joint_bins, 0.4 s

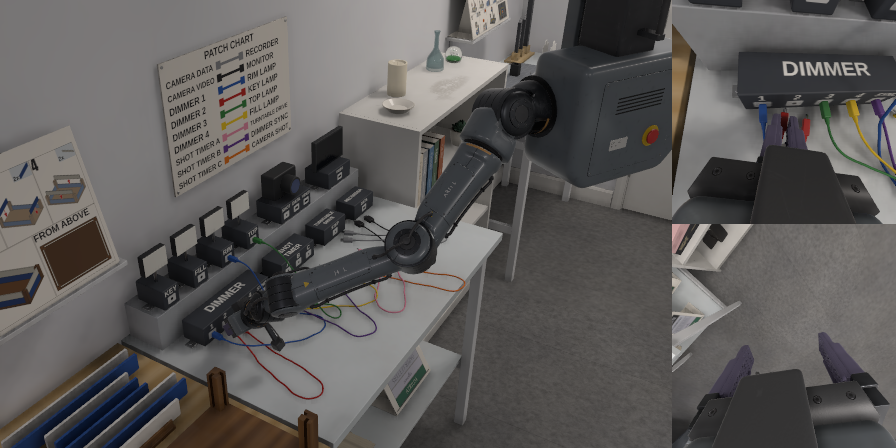R joints 83 69 -102 88 -71 -2 109, 449 -490 176, 0 0 -100, 0 -100 0, 94. L joints -19 44 41 47 -44 2 23, 293 793 41, 69 21 -70, 29 -96 0, 11. Torso joints 537. Base. Camera -1008 1194 1126, 76 -40 -51, -47 -88 0

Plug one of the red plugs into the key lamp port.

128 128 128 128 128 128 128 255 110 132 159 166 118 99 164 0 128 128 128 128
